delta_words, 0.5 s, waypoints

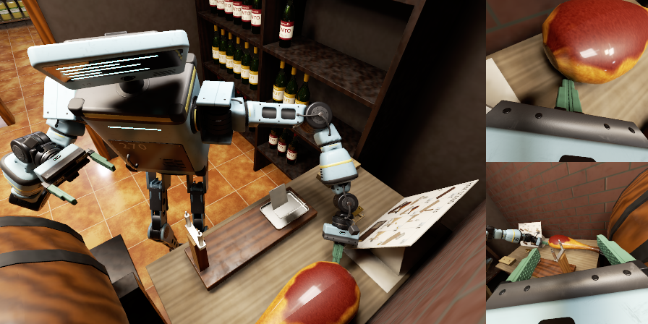R -375 509 440, 88 16 -45, -46 3 -89, 110. L 328 888 413, -15 70 -70, -98 0 21, 0. Base. Camera 942, 1 70 71, 100 -1 0

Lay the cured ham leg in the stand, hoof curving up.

R left 1 near 1 L left 16 up 2 near 14 tipnear 1 cw 2 tipleft 1 open 5
